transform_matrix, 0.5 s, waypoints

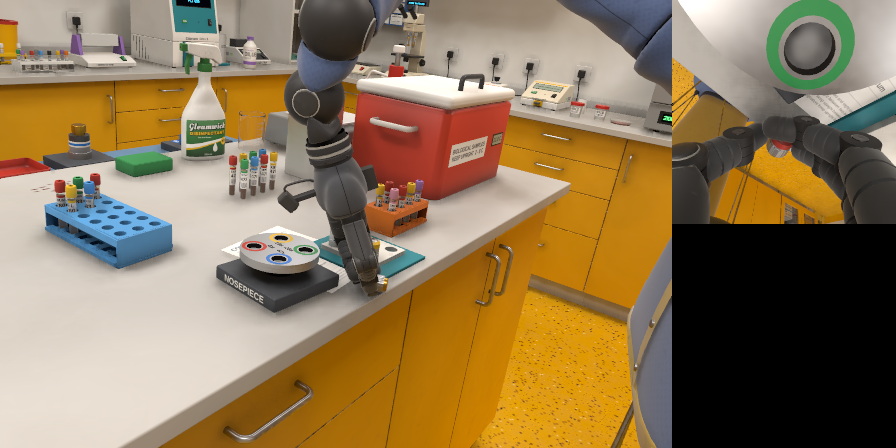R 524 -47 26, -32 -18 -93, 53 -85 -2, 8, tips 0 -26 176, 15 -9 162, -15 18 179. Base. Camera 298 658 380, 34 -87 -36, -91 -40 10
matrix: 0.786 0.532 -0.316 0.524 0.501 -0.846 -0.181 -0.047 -0.363 -0.016 -0.932 0.026; gripper: 0.008; thumb: 0.000 -0.026 0.176; index: 0.015 -0.009 0.162; middle: -0.015 0.018 0.179
base: 0.000 0.000 0.000

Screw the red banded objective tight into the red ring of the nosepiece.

matrix: 0.780 0.533 -0.328 0.523 0.524 -0.843 -0.124 -0.042 -0.343 -0.075 -0.936 0.023; middle: -0.015 0.019 0.177
